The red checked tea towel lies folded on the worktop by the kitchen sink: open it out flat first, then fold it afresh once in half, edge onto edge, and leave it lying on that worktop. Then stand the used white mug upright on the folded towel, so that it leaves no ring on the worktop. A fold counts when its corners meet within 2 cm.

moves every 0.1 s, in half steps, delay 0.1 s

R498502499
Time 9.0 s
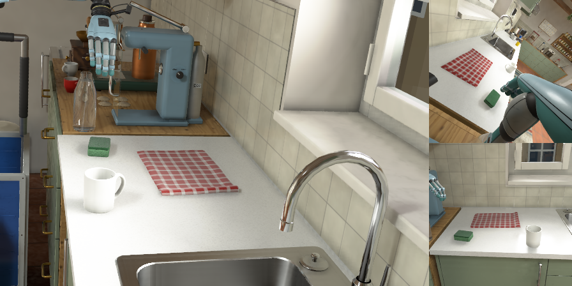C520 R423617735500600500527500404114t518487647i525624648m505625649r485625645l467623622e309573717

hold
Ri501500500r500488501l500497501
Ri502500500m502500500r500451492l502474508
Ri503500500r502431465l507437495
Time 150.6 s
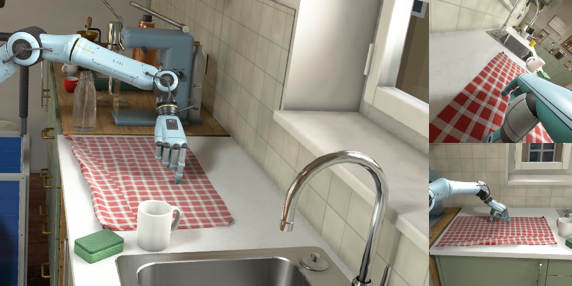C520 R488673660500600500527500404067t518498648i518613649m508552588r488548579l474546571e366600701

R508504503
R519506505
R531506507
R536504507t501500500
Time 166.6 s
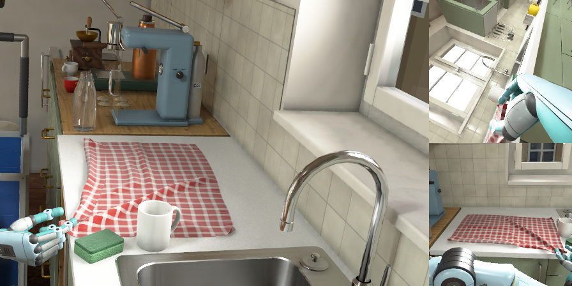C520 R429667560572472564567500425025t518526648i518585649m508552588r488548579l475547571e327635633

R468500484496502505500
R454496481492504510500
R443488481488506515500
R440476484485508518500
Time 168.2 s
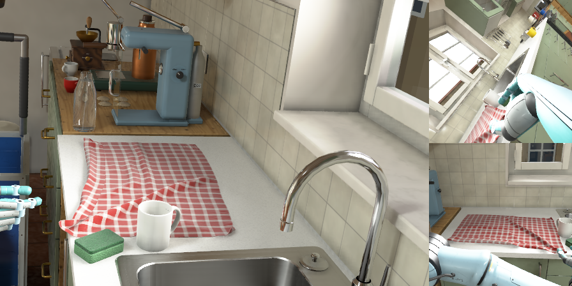C520 R411654558581504558558500419026t518526648i518586649m508552588r488548579l475547571e313616645

R517470557483510528500t500490500i500510500
R523464570481512536500t500489500i500510500
R525462577477514539500t500489500i500511500
R528460580477514541500t500489500i500511500
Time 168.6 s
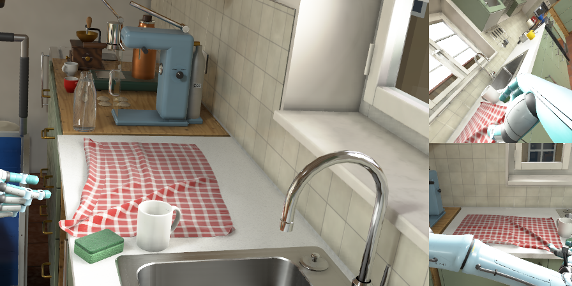C520 R414650566582521553554501416043t518514648i518597649m508552588r488548579l475547571e312609655

R528462580477514541500t500489500i500511500
R528462580477512541500t500489500i500510500
R529468583477512541500t500489500i500510500
R531472584477512541500t500489500i500510499
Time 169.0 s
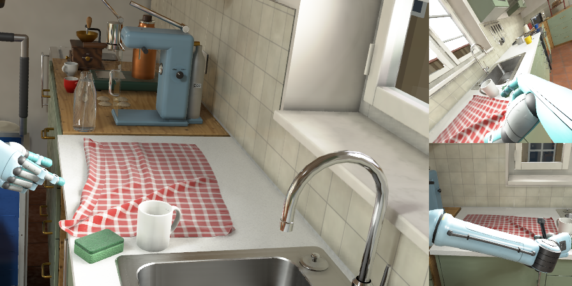C520 R419645579579545543547502412065t518500648i518612650m508552588r488548579l475547571e310598673

R534480589479512541500t500490499i500509498
R539486593480514544500t500493499i500507499
R542496600482514544500
R545502604482512543500
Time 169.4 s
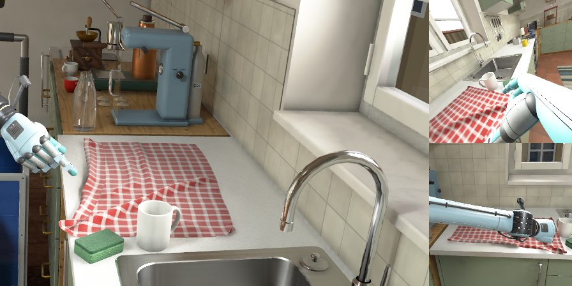C520 R425643595566569529539502408083t517487647i518624648m508552588r488548579l475547571e307587691

R544510601485512541500
R544514597486510539500
R544516595485512541500
R546518597485512541500
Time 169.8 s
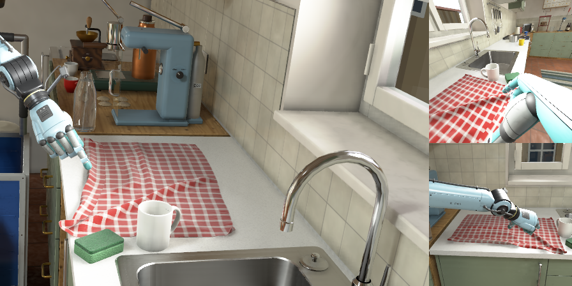C520 R432646611550584520532503405083t517487647i518624648m508552588r488548579l475547571e306581698

R547516600484514543500
R547518600486514544500
R547522598486514544500
R544528595486514544500
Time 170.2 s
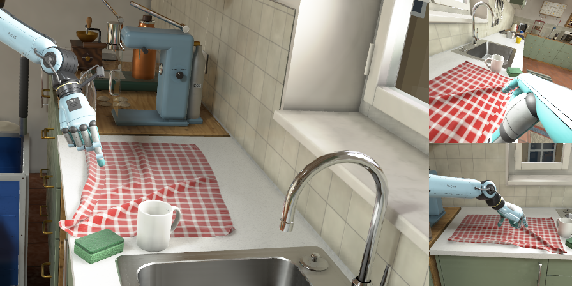C520 R439649625533594510526502403083t517487647i518624648m508552588r488548579l475547571e310580700

R541544592487512542500
R536558588490512539500
R530564575492510533500
R522562561496508528500
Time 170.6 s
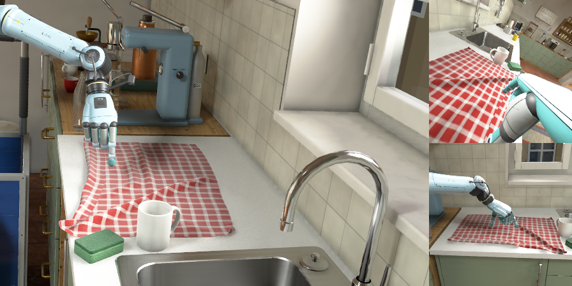C520 R445657642508600501517500402083t517487647i518624648m508552588r488548579l475547571e324583701

R515544542498506518500
R507528522
hold
hold
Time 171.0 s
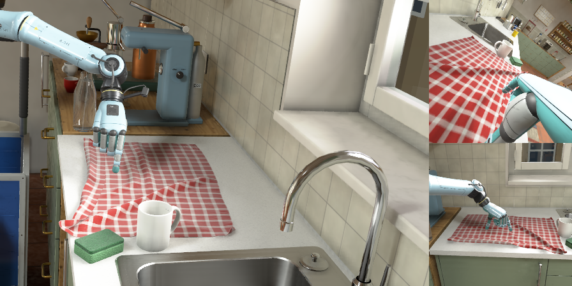C520 R447663647500600500515500401083t517487647i518624648m508552588r488548579l475547571e330585701

hold
hold
hold
hold
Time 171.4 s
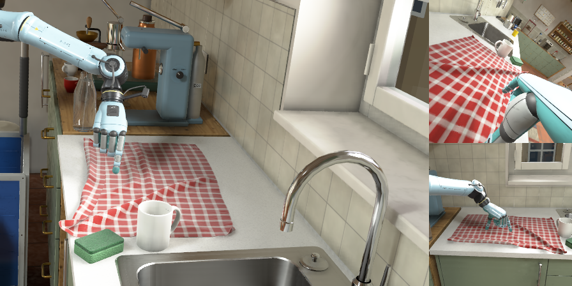C520 R447663647500600500515500401083t517487647i518624648m508552588r488548579l475547571e330585701

hold
hold
hold
hold
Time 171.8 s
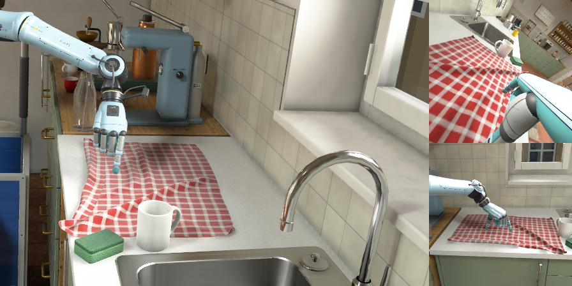C520 R447663647500600500515500401083t517487647i518624648m508552588r488548579l475547571e330585701

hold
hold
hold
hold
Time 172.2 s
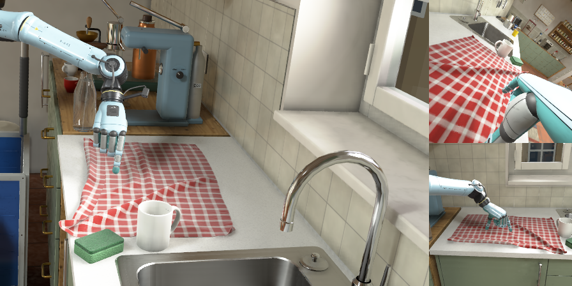C520 R447663647500600500515500401083t517487647i518624648m508552588r488548579l475547571e330585701

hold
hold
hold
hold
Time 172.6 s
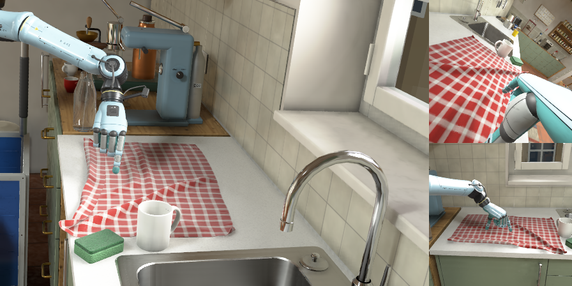C520 R447663647500600500515500401083t517487647i518624648m508552588r488548579l475547571e330585701

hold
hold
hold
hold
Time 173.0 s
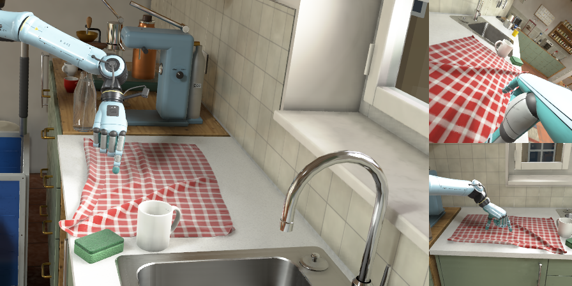C520 R447663647500600500515500401083t517487647i518624648m508552588r488548579l475547571e330585701

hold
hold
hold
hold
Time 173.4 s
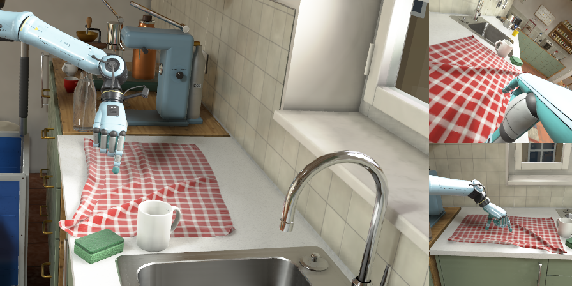C520 R447663647500600500515500401083t517487647i518624648m508552588r488548579l475547571e330585701

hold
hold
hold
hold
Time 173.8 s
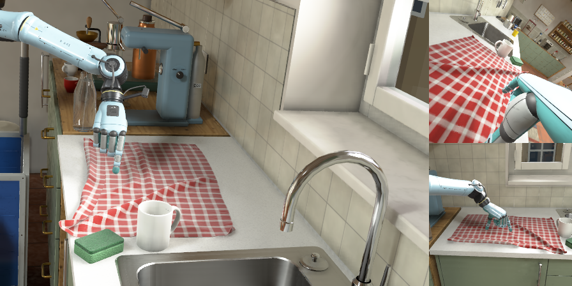C520 R447663647500600500515500401083t517487647i518624648m508552588r488548579l475547571e330585701

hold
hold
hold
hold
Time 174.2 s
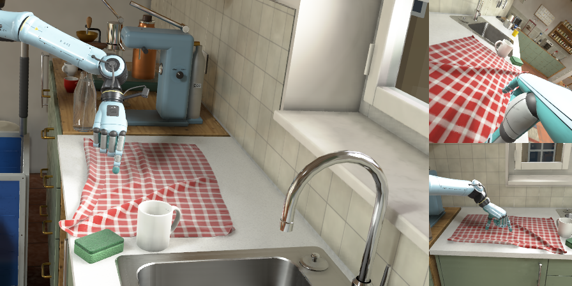C520 R447663647500600500515500401083t517487647i518624648m508552588r488548579l475547571e330585701

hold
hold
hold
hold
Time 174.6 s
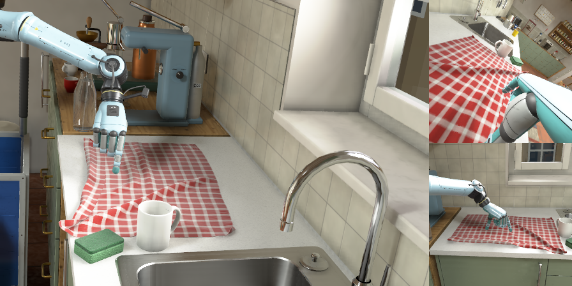C520 R447663647500600500515500401083t517487647i518624648m508552588r488548579l475547571e330585701

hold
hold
R492522497
R485542495500502500500
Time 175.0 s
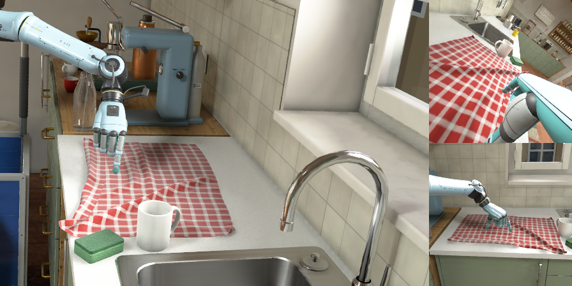C520 R447663647500600500515500401083t517487647i518624648m508552588r488548579l475547571e330585701

R477554494500504500500
R469548491
R463532491500504500500
R455520490
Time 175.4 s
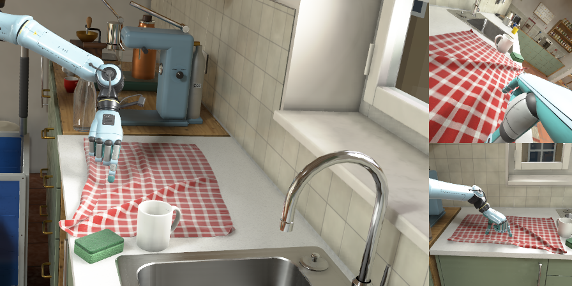C520 R444670646500600500513500401083t517487647i518624648m508552588r488548579l475547571e330586701

R450508490
R448502492
R448502492
R448500492
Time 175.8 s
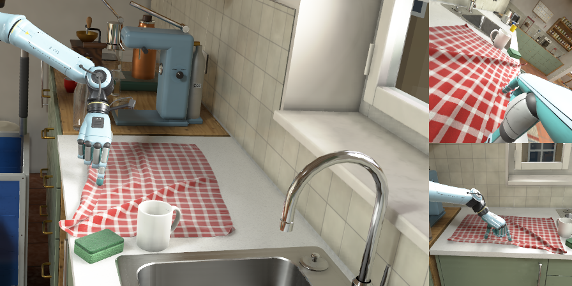C520 R435672644500600500512500401083t517487647i518624648m508552588r488548579l475547571e323584702

R450502490
R455500490
R469500493
hold
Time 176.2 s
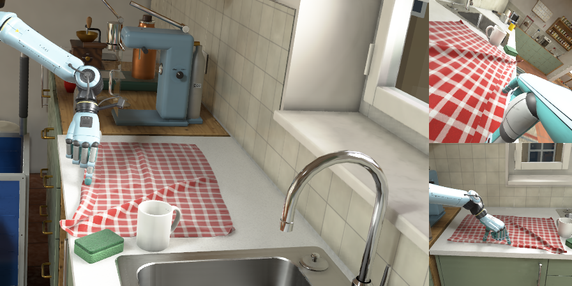C520 R428672643500600500512500401083t517487647i518624648m508552588r488548579l475547571e317583703

R492500499
hold
hold
hold
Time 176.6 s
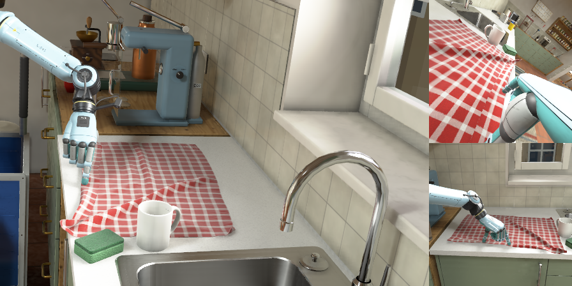C520 R427672643500600500512500401083t517487647i518624648m508552588r488548579l475547571e316583703

hold
hold
hold
hold
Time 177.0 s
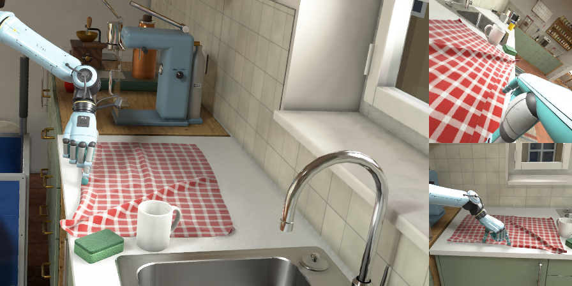C520 R427672643500600500512500401083t517487647i518624648m508552588r488548579l475547571e316583703

hold
hold
hold
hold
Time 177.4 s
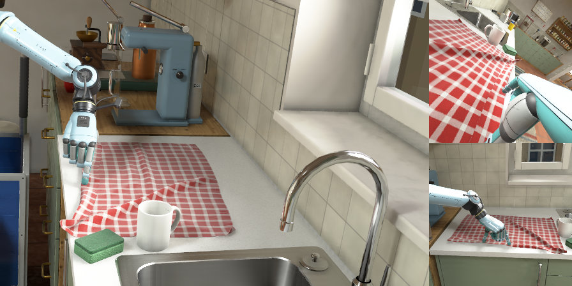C520 R427672643500600500512500401083t517487647i518624648m508552588r488548579l475547571e316583703

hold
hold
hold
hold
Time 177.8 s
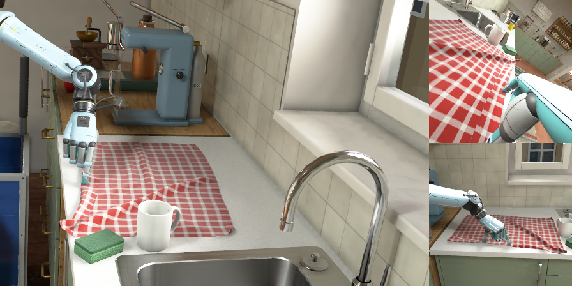C520 R427672643500600500512500401083t517487647i518624648m508552588r488548579l475547571e316583703

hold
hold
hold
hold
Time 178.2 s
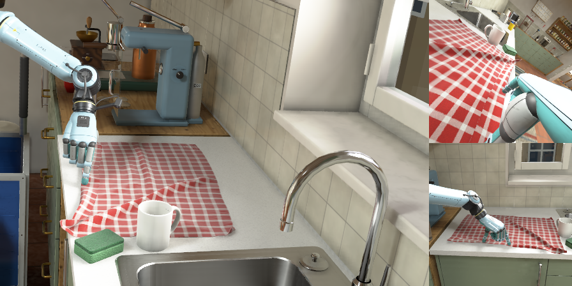C520 R427672643500600500512500401083t517487647i518624648m508552588r488548579l475547571e316583703

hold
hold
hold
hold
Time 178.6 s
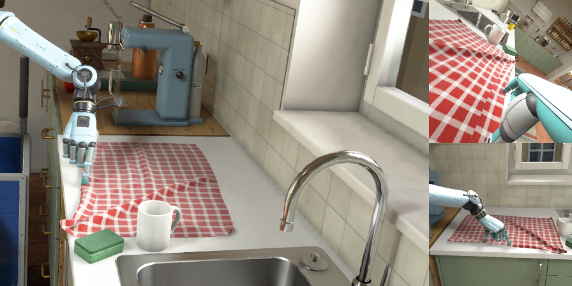C520 R427672643500600500512500401083t517487647i518624648m508552588r488548579l475547571e316583703

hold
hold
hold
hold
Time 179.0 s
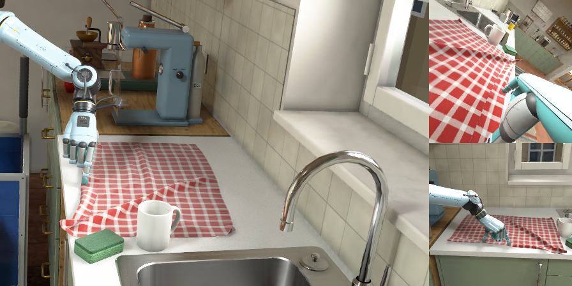C520 R427672643500600500512500401083t517487647i518624648m508552588r488548579l475547571e316583703

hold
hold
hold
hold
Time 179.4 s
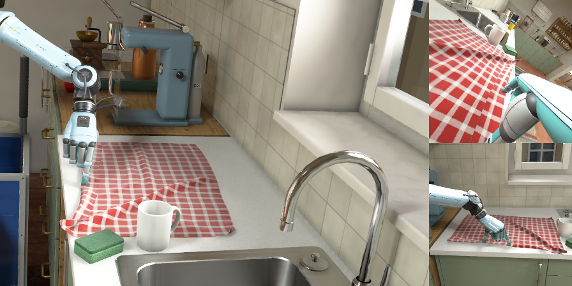C520 R427672643500600500512500401083t517487647i518624648m508552588r488548579l475547571e316583703

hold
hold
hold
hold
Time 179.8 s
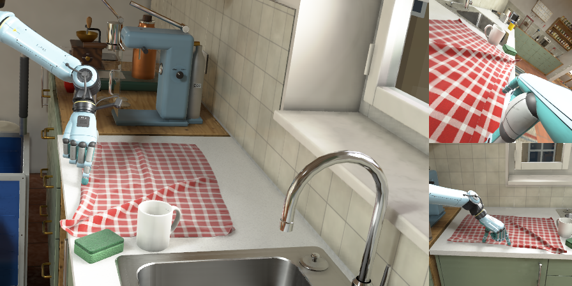C520 R427672643500600500512500401083t517487647i518624648m508552588r488548579l475547571e316583703

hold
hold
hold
R503482503500498500500
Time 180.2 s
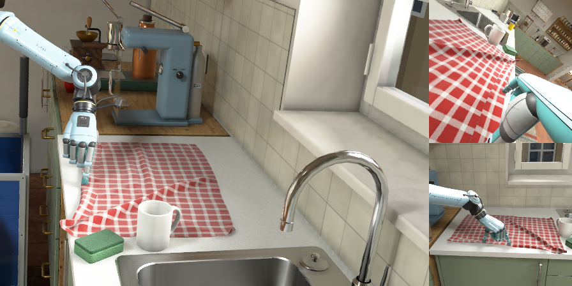C520 R427672643500600500512500401083t517487647i518624648m508552588r488548579l475547571e316583703

R511464510
R532458524500496500500
R550466537500496500500
R568482548500496500500
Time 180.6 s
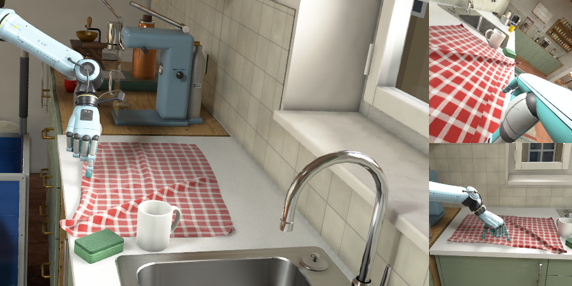C520 R430667645500600500514500401083t517487647i518624648m508552588r488548579l475547571e316582703

R577490551500496500500
R574506548500496500500
R562520541
R540536530
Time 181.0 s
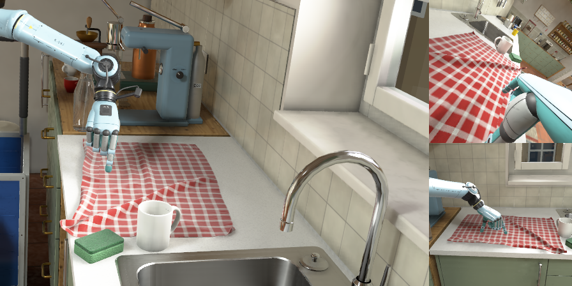C520 R443666654499600499516499401083t517487647i518624648m508552588r488548579l475547571e327584703

R523544519501498498500
R510544508
R501534503
hold
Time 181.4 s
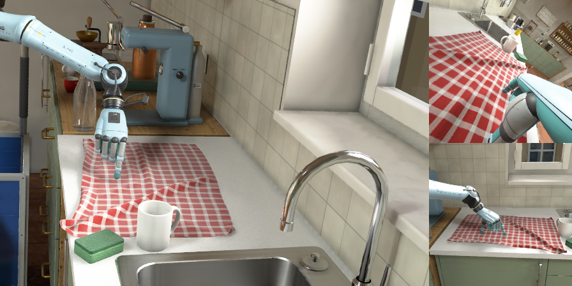C520 R447672656500600500517500401083t517487647i518624648m508552588r488548579l475547571e330586703

R498508499
hold
Rt501500500
hold
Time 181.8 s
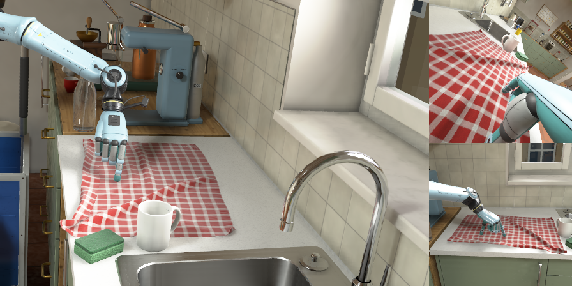C520 R447673656500600500517500401084t517487647i518624648m508552588r488548579l475547571e331586703

hold
R498502499500500500500
hold
hold
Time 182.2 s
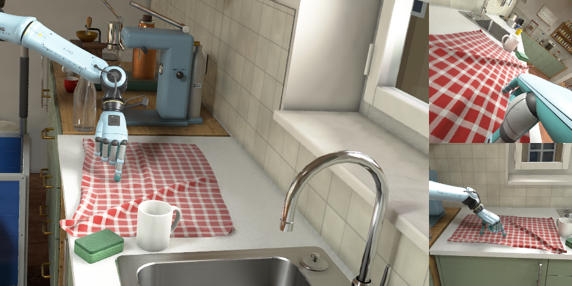C520 R447673656500600500517500401084t518487647i518624648m508552588r488548579l475547571e331586703

Rt501501500
hold
hold
hold
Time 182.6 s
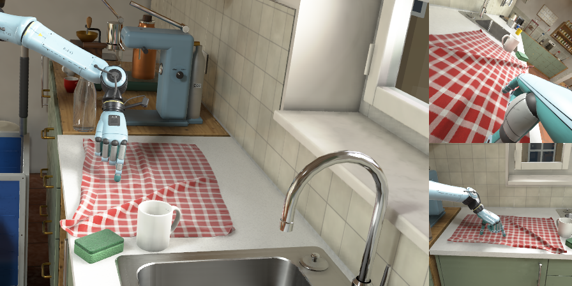C520 R447673656500600500517500401083t518487647i518624648m508552588r488548579l475547571e331586703

hold
hold
R477502498500498500500
R459502496500496500500
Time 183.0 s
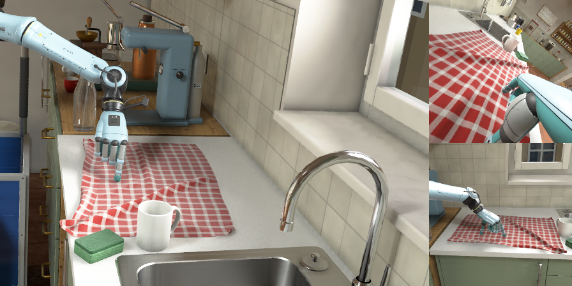C520 R447673656500600500517500401084t518487646i518624648m508552588r488548579l475547571e331586703

R441502493t500502500i500499500
R436504494500494500500t500504500
R434502493
R434502493500494500500
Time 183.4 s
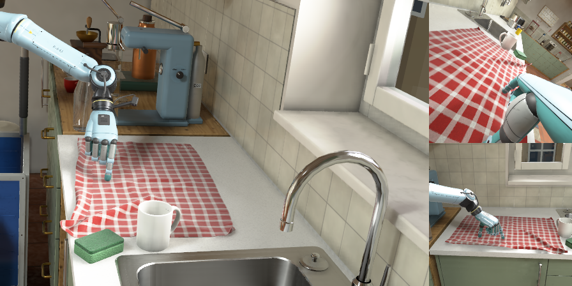C520 R438673656500600500519500402081t520489646i518624647m508552588r488548579l475547571e324584704

R434502493500494500500t498502500
R434504493500494500500t498501501
R434504493t498501501
R434502493500496500500i500501500
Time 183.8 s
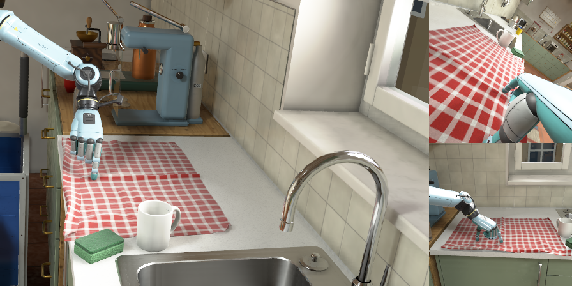C520 R428673655500600500522500403080t519491647i518624647m508552588r488548579l475547571e314582705

R438504495499496502500
R444504495499494502500
R461504496
Ri500499501
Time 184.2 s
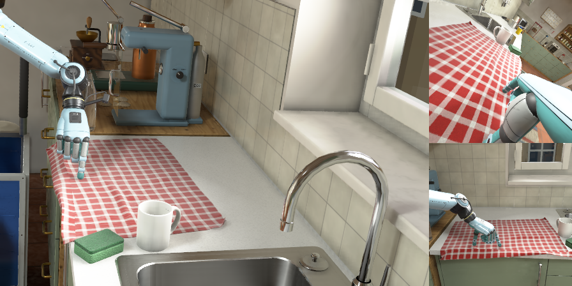C520 R419673654500600501525501403080t519491647i518625647m508552588r488548579l475547571e304581707

hold
R496504499498500499500
hold
hold
